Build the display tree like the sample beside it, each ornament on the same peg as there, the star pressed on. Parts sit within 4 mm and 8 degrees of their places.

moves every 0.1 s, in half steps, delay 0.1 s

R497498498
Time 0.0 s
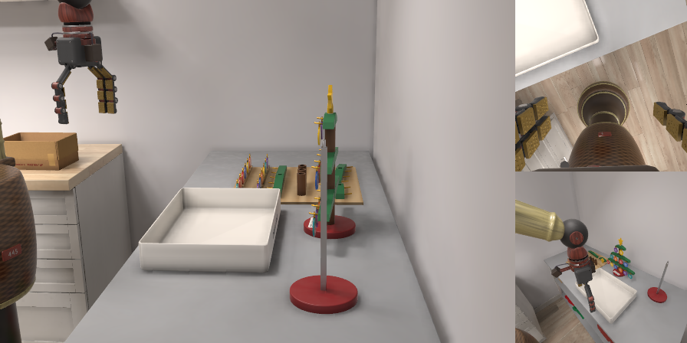C515 R401557572500600500457500410132e313447612

B502501502
B506503508
B512507515
R502498501 B519511523
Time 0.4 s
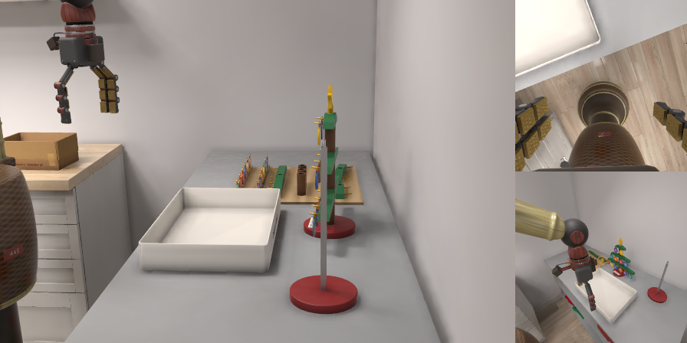C515 R403557573500600500458500409132e315447612

B525514531
B529517537
B533519542
B537522547
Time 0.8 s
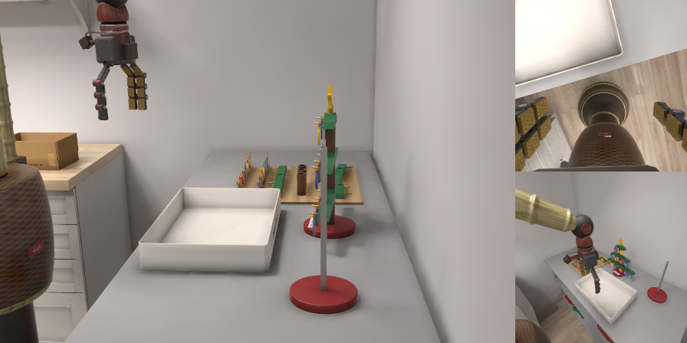C515 R421557585500600500467500406132e327447615

B540523551
B541525553
B542525553
B542525553
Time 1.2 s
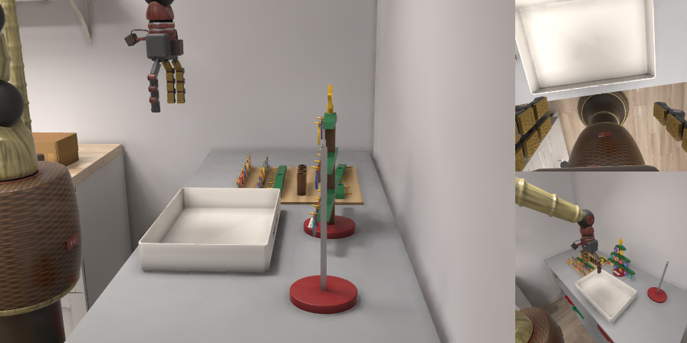C515 R444557608500600500481500402132e346447623

B541524551
B538523548
B535520544
B531518540
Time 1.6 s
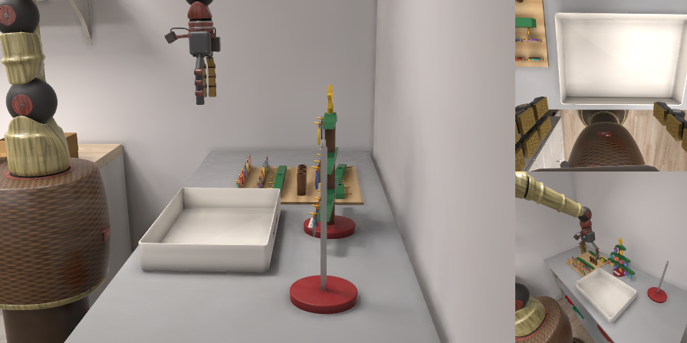C515 R464557633499600500496500400132e365447634

B526515534
B521512526
B515508519
B509505511
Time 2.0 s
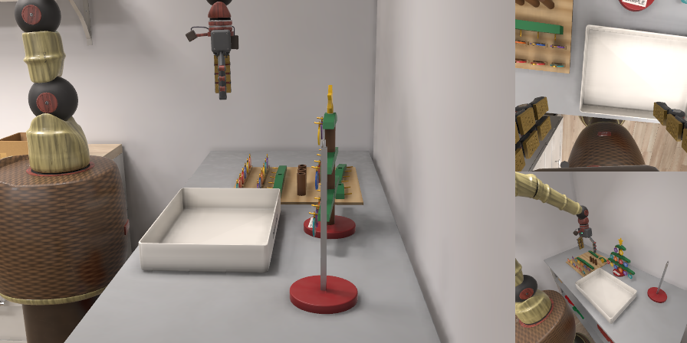C515 R474557650499600500505500400132e376447643

hold
hold
hold
hold
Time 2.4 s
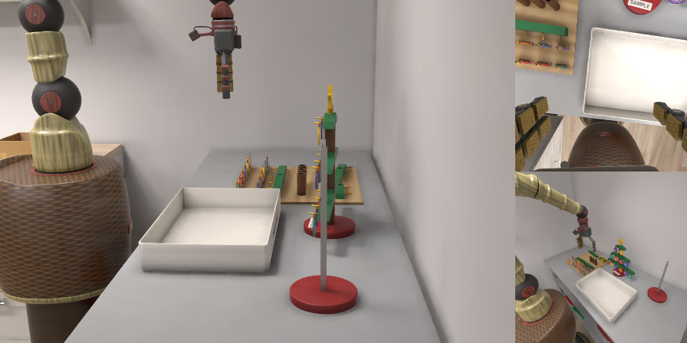C515 R475557652500600500506500400132e378447645

hold
R501498491500504500460
R502498479501508498460
R507498461502512497460
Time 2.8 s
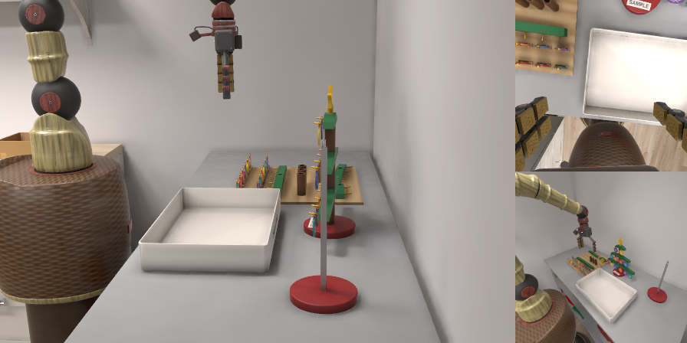C515 R476557652500600500505500400132e379447645

R511500445502518497500
R517502427502526497460
R521504415503532495460
R523504407503536495460
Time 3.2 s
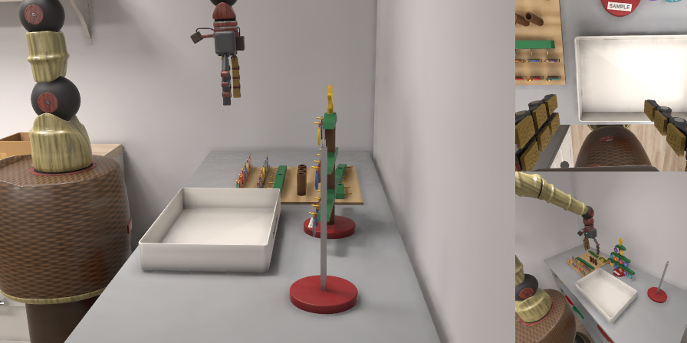C515 R479558639502600502489502401110e380447643

R523504405503536495460
R523502405502536494460
R523502405502536494460
R523502407503536492463
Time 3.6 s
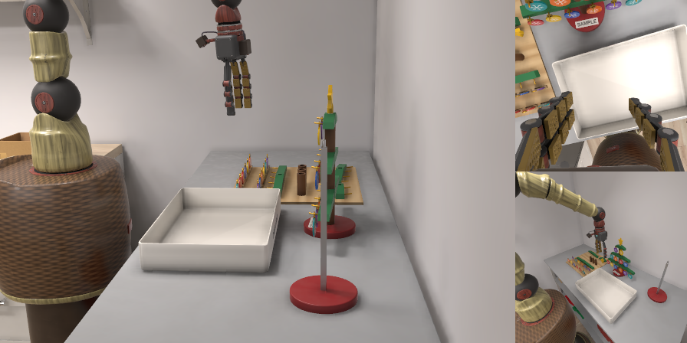C515 R485559620506600504464506407073e385449638

R524504406503536492500
R524504406502538494500
R524504406502538494500
R523504407502536494500
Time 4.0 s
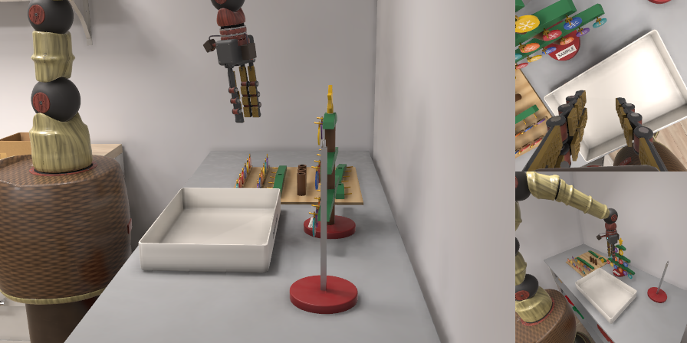C515 R490561600512599505440511421040e391451632

R523502407502536494500
R523502407503536495500
R523502407503536495500
R522504409502536494500
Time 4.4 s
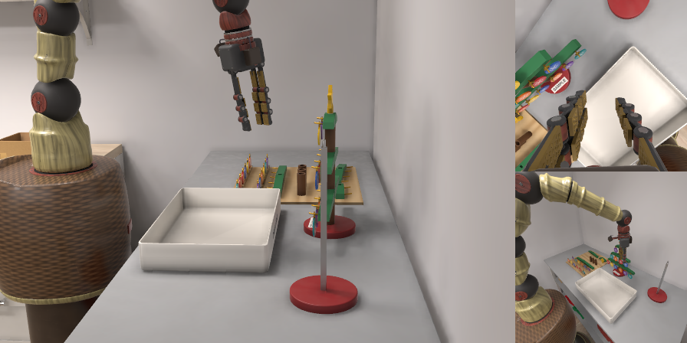C515 R496562580516599505422516439040e397454624

R524504410502536494500
R524502410502536494500
R524502410503536492500
R524502410503536492500
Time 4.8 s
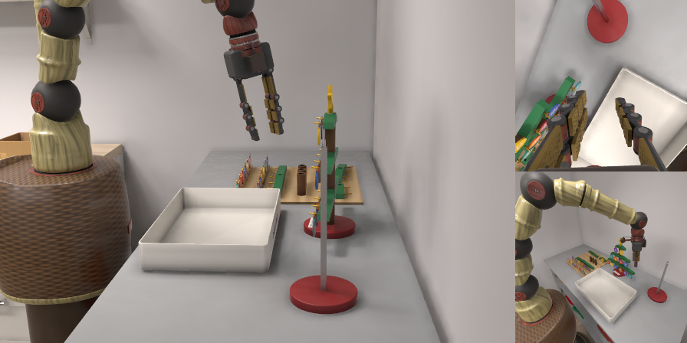C515 R501564560521598502410520462040e404459614

R522502409502538494500
R523502407502538494500
R524504410502536494500
R524502410502536494500
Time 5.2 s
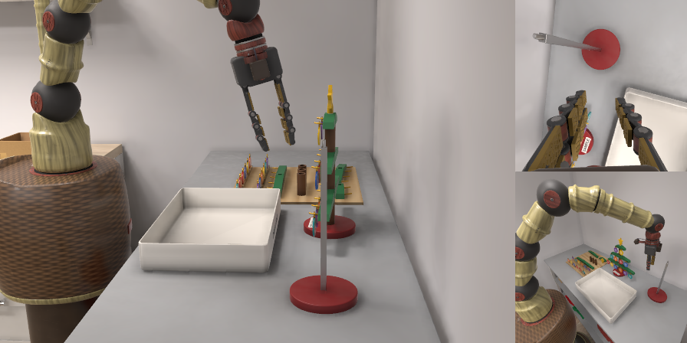C515 R507565540525597499404525489040e410465604

R524502410502536494500
R525502408502536494500
R529504409502536494500
R541508414502534494500
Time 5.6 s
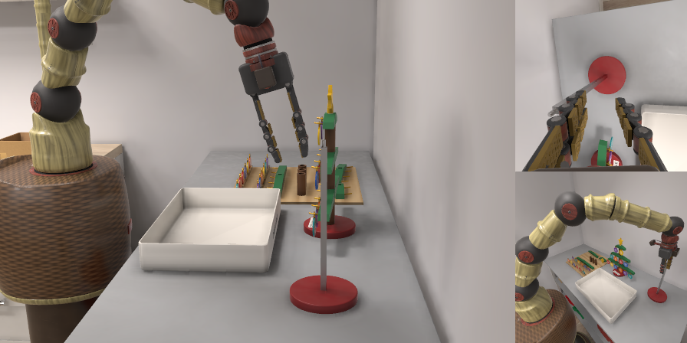C515 R512566520527596495405528515040e416474593

R555514421502530494500
R564518440502524494500
R565520460499516494500
R558516481498508496500
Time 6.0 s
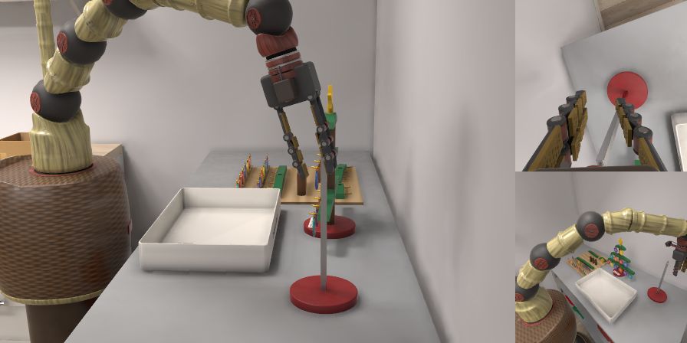C515 R524570504529595492411530534040e426489582

R545510494
R530504498
R516502501498500499500
R508500503
